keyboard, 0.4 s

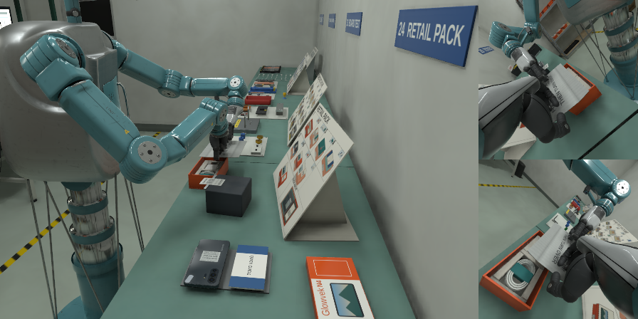R -70 442 1145, 1 100 6, 19 -6 98, 7, tips 17 31 106, 18 62 107, 6 43 74. L -43 441 1295, -1 100 -6, 18 6 98, 8, tips 17 -30 107, 18 -63 107, 6 -43 74. Base. Camera 537, 0 37 93, 100 1 0

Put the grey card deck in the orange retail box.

R> x7 thumb 1 0 1 L> x8 thumb 0 -1 0 B -45 -6 0.2
